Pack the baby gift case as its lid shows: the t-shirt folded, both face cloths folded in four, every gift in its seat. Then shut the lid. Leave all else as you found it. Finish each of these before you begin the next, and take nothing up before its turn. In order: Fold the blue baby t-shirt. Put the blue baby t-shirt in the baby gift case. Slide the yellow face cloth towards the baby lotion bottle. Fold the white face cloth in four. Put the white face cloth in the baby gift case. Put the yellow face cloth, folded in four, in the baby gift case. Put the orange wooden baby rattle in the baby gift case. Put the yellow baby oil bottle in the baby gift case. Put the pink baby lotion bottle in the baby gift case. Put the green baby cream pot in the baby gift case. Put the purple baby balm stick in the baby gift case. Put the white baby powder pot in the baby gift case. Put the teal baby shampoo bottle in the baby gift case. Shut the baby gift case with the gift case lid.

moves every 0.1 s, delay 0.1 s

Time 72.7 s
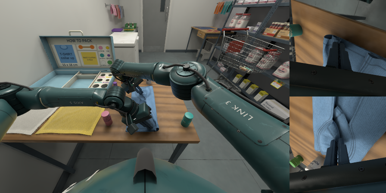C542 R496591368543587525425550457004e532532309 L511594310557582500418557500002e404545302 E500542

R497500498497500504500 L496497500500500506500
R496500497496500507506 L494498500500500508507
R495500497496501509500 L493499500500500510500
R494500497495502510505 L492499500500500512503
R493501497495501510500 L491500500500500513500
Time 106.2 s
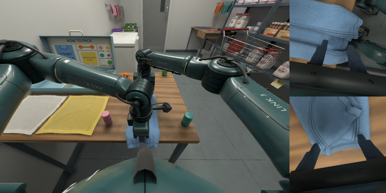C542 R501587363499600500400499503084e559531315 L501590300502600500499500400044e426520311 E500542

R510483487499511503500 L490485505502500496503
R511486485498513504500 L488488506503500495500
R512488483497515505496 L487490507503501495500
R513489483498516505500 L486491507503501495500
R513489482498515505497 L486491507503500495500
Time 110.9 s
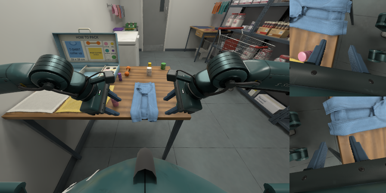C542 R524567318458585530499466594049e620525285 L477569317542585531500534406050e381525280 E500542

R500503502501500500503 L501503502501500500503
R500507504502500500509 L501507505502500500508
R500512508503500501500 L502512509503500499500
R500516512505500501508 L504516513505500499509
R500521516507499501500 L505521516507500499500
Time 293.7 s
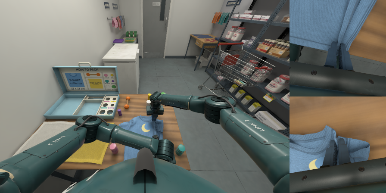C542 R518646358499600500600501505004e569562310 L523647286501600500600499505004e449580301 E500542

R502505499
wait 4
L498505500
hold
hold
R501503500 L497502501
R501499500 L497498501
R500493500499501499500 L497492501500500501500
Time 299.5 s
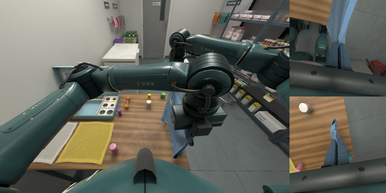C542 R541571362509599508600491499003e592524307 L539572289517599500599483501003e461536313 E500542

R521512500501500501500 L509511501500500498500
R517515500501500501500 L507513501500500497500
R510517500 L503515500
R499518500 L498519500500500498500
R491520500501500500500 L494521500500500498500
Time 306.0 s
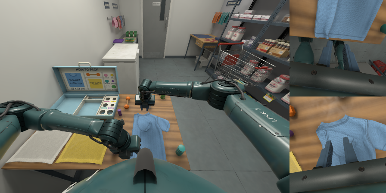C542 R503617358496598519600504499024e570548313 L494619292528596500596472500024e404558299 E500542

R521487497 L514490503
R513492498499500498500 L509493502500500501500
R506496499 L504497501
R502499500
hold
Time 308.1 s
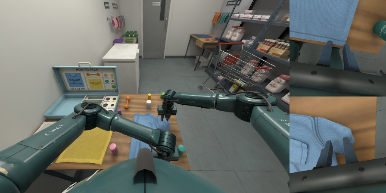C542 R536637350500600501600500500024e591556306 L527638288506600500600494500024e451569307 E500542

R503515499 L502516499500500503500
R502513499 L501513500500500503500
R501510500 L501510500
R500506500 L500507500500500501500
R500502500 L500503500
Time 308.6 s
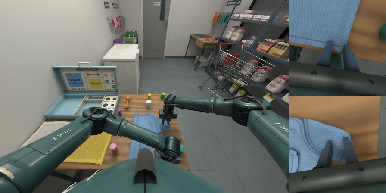C542 R538645349500600500600500499024e590560305 L529646288501600500600499500024e457573305 E500542

R501501500 L500500500500500500497
hold
hold
R500500500
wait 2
R500501500 L500501500
R500502500 L500503500500500500503
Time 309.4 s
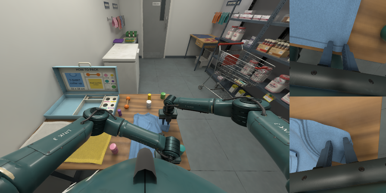C542 R538645349500600500600500499024e590560305 L529647288501600500600499500021e457573305 E500542

R500504500 L500504500
R500504500 L500503500
R500504500 L500504500500500500497
hold
hold
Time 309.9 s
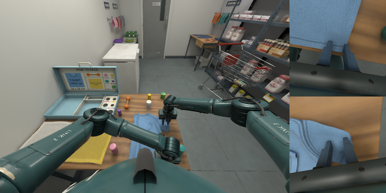C542 R538646350500600500600500499024e590560305 L529647288501600500600499500023e457573305 E500542

hold
R500504499500500500497 L500503500500500500497
R499504500 L499503500
R497504500500499501494 L498503500500500500495
R497504499 L497503500
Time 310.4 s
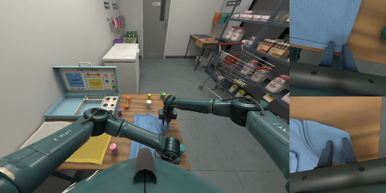C542 R538646350501600500600499499021e590560305 L529647288500600500600500500019e457573305 E500542

R497504499500500501495 L497503500500500500496
R496504499 L496503500
R496504499499500500496 L497504501500500500497
R496504499 L496504501
R496504499500500501495 L496503500
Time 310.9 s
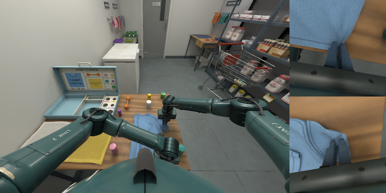C542 R536646350500600500600500500005e589560305 L528647288501600500600499500006e456573305 E500542

R496504499500500501500 L496503500
L497504500
hold
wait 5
R498503499 L497503500
R498502499 L497502500499500501500
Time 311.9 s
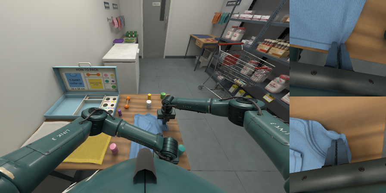C542 R535646350500600500600500500002e588561306 L527647288501600501600499500006e455573305 E500542

R498500499 L498501500
R497496499500499500500 L498499501499499499500
R496490500500499498500 L498497500500499497500
R494484501501500497500 L497494500500500495500
R492481501501500496500 L497492500500501494500
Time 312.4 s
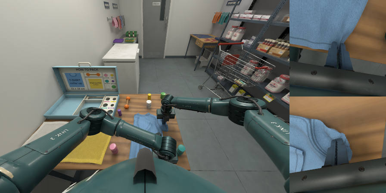C542 R534643349501600500600499500002e588559306 L526647288502600500600498501006e453573305 E500542

R490481501501500496500 L496492500500500494500
R487483501502500496500 L496493500500500494500
R485485500502500496500 L494494500500500494500
R484486500501500496500 L493494500500500494500
R482488501501500496500 L493495500500500495500
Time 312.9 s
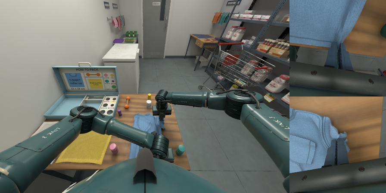C542 R528634350509600503600491500002e583555309 L524643288514599500599486500006e444572306 E500542

R481491501501500496500 L493496500500500495500
R481493500501499496500 L493497499500500494500
R482494500501500497500 L493498499499500495500
R486496500501500498500 L494498500500500496500
R492498501501500499500 L497499500
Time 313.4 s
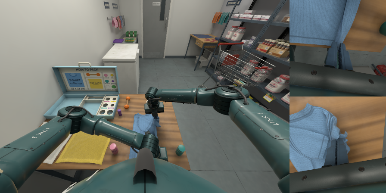C542 R519629350515599505599485500002e573553312 L520640288523597499597477500006e435572305 E500542

R496499501 L498500500500500499500
hold
hold
hold
hold
R498500500500500499500 L499500500
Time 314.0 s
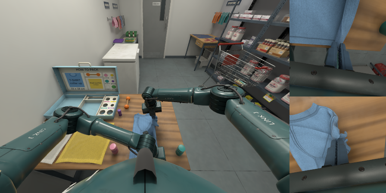C542 R516628350516598506599484500002e571552312 L519640288526597500597474500006e432572305 E500542

R494500500 L498500500500500499500
R489500500501500498500 L496499500500500497500
R485500500502500497500 L495499499500500496500
R483501500 L494499499500500495500
R482502501501500498500 L493499499500500495500
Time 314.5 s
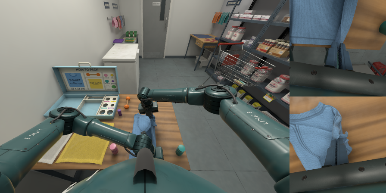C542 R511628350519598507598481499002e566553313 L517640288530595500595470500006e429572304 E500542

R483504501501500497500 L493500500500500495500
R483507500502499496500 L494502500500500494500
R485509500502499497500 L494504500500500494500
R486511500502500497500 L494505499500500495500
R488513500502500497500 L495505500500500495500
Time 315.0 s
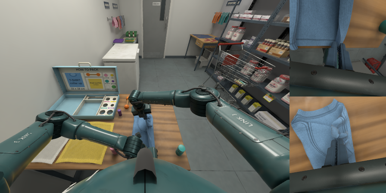C542 R503632350524596510597475499002e554555312 L513641288540592500592460500006e420573301 E500542

R489515499501500496500 L496505500500500494500
R492515500501500496500 L496506500500500494500e488501494
R494514500502500497500 L497506499500500495500
R496511500502500498500 L499504500500500496500
R498507500 L499503500
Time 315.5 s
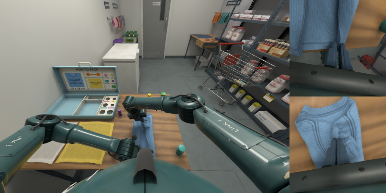C542 R498639350530594512595470498002e543560309 L512643288548588500588452500006e413574297 E500542

R499504500 L499502501500500499500
L500501500
hold
hold
R501500500
R503500500
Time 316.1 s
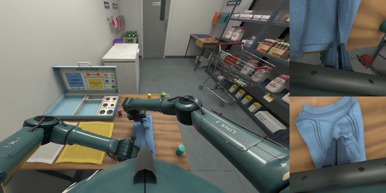C542 R497641350531594513595469498002e541561308 L511644288550587500587450500006e412574296 E500542

R506500500
R507501501500500499510
R506500501499500499506
R503500500499500500508 L499499500500500500506
R500499500 L497498500
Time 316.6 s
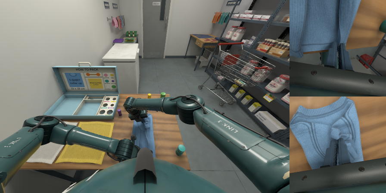C542 R500641350532594512595468498005e543561309 L511644288550587500587450500007e412574296 E500542

R498498500500500500516 L496498500500500500505
R497497500 L495498500
R496497500 L494498500
R496496500 L492498500
R496494500500500500503 L491498500
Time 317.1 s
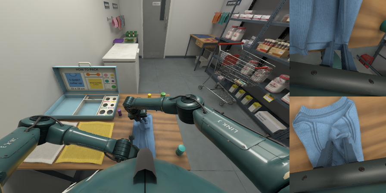C542 R499640350531594512595469498023e542560309 L509643288550587500587450500017e410573295 E500542

R496492500500500501500 L490495501500500501500
R496490500501500503500 L490491501500500503505
R498486501501500505500 L491485500500500505500
R500483501500499507500 L492480500500501506505e501483509
R501481502500499508500 L492477502501502507500e503480512
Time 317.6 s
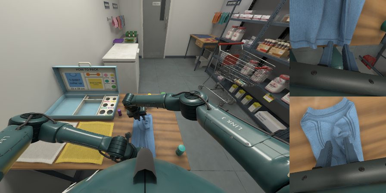C542 R497634350526596513596474498026e545557310 L504637288545589500589455500024e406569295 E500542

R503480503500500508503 L491476503502503507500e502478512
R506480504501500507500 L489476504502507506500
R509479505501499506500 L488476506503511505503
R511478506501499505500 L487476509504513504500
R512477507501500505500 L486476509505515504500
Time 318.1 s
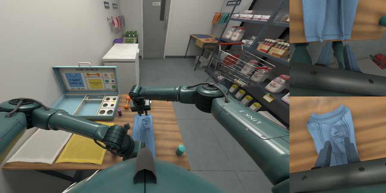C542 R500623352513598515599486500029e558551313 L498625290535594499593465487027e406557300 E500542

R512477507501500506500 L485476509505516504500
R513478507500500506500 L485476509505515504503
R512479507500499505500 L487477509505515504500
R511480506501499504500 L487479508505514503500
R509485504501500503500 L490484506503510502500e495482497
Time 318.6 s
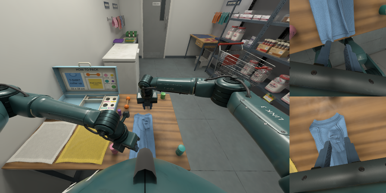C542 R507611356503599516600497500029e570545314 L490612295528596500587474458030e401544301 E500542

R506490503500500502500 L494489504502506502500
R503496502500500501500 L497495503501503501500
R501499501 L499499501
hold
hold
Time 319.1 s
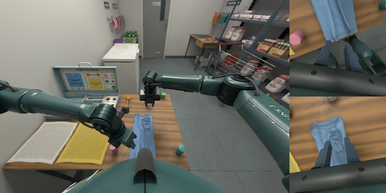C542 R509607357501599517600499500029e575543313 L488609297526596500584477450030e399539299 E500542

R499507498499500500500
R499514496498500500500
R498524493496500501500
R498531491494500501500
R498537489493500500500
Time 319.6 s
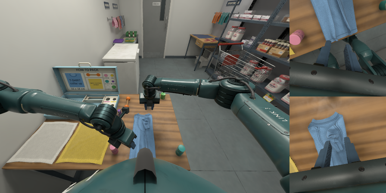C542 R508615355500599513600500500029e574547313 L488609297526596500584477450030e400539300 E500542

R498537489494500500500
R498536489494500500500
R498534490495500500500
R498530492496500500500
R499525495497500500500
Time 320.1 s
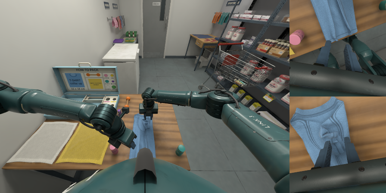C542 R507634349500600502600500500029e569557311 L488609297526596500584477450030e399539300 E500542

R500520498
R499516499500500501495
R498511500
R498507500500500500493
R497504500
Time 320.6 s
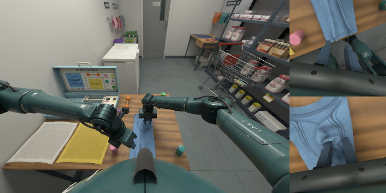C542 R506643349499600500600501500020e566563310 L488609297526596500584477450030e399539300 E500542

R497502500500500500493
R496500500
R496499500500500500497
R496500500
R497500500501500500495
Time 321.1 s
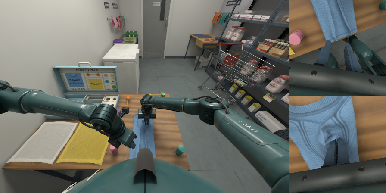C542 R504643348500600499600500500004e564564310 L488609297526596500584477450030e399539300 E500542

R497500500
hold
R499499501
R499498500
R497495500501500500500
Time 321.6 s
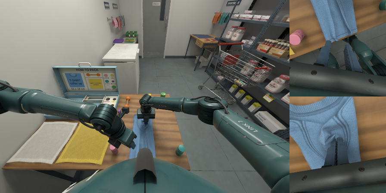C542 R503643349500600500600500500002e563564310 L488609297526596500584477450030e400539300 E500542

R496492500502501500500
R496490501503500500500
R496490500503500500500
R496491500
R497494500501500500500
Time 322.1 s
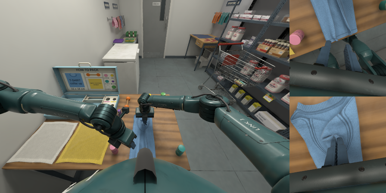C542 R501639348500600504600500500002e564561311 L488609297526596500584477450030e399539300 E500542

R498497500
R500499500
hold
hold
R498500500501500499500
R495500500
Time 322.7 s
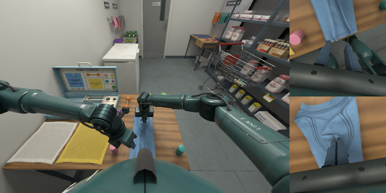C542 R501637349500600505600500500002e564560311 L488609297526596500584477450030e399539300 E500542

R490500500502500497500
R487500499503500496500
R486500499504500496500
R486501499504500497500
R486503500503500497500
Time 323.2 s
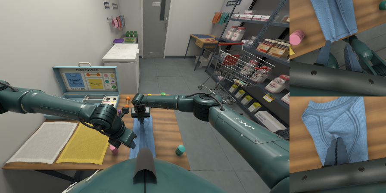C542 R496637348505599509600495500002e557560311 L488609297526596500584477450030e400539300 E500542

R487506499503500497500
R488508498503500498500
R488508498503500498510
R490506499502500499505
R492504500501500500506
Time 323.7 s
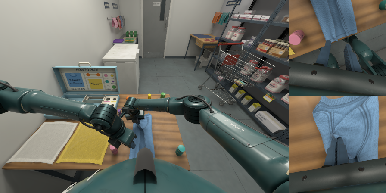C542 R489641348510598515600490499006e548562309 L488609297526596500584477450030e399539300 E500542

R495503500
R495501500500500501512
R495500500
R494500500501500502500
R493500500501500502500
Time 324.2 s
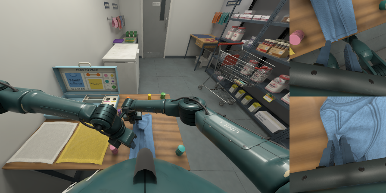C542 R486642348509598516600491499017e545563308 L488609297526596500584477450030e400539300 E500542

R492498500501500503503
R491493500501499503500
R494487500501499503503
R497480500501500503500
R501477501500500503500
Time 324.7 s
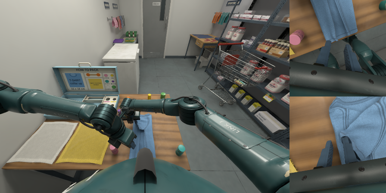C542 R482639347504598517600496500023e545562309 L488609297526596500584477450030e400539300 E500542

R507475502500500503500
R514475504500500502504
R521475505
R525474506
R527474507e527481505
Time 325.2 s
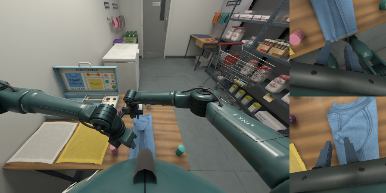C542 R487626349500598518600500500027e556555312 L488609297526596500584477450030e399539300 E500542

R527475507499500500503
R527476506
R526476506
R521481505
R513488503
